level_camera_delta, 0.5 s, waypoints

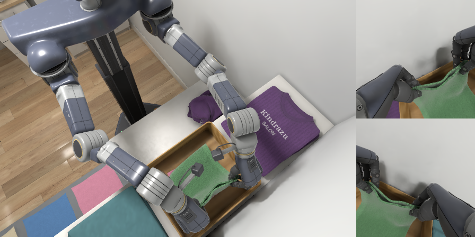R 67 728 -11, 21 97 15, 60 0 -80, 2, tips 14 34 126, 20 49 125, 5 52 125, -13 47 122, -28 49 109. L 179 730 71, -21 97 -15, -58 0 81, 1, tips 15 -35 126, 22 -51 126, 5 -52 126, -13 -47 122, -27 -49 109. Base. Camera 1286, 0 93 37, 100 0 0

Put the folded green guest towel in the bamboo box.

R453561571488492490498t504530489i500487495m500493497r500500500 L448562578488492490499t503472489i497515494m500506497r500499500l500500500
